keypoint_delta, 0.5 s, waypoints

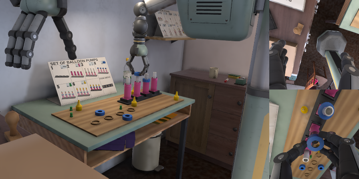R 28 239 1239, 0 100 0, 97 0 -22, 36, tips 0 -25 145, 23 19 145, 0 29 147, -23 20 145. L -185 75 519, 0 100 0, 47 0 88, 126, tips 0 76 145, 23 -74 147, 0 -74 147, -23 -74 147. Base. Camera 398, 1 26 96, 100 -5 0

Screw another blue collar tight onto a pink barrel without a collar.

R500528499514499498486499504t500510497i500500500m500485497r500498499 L500500500 B500500500
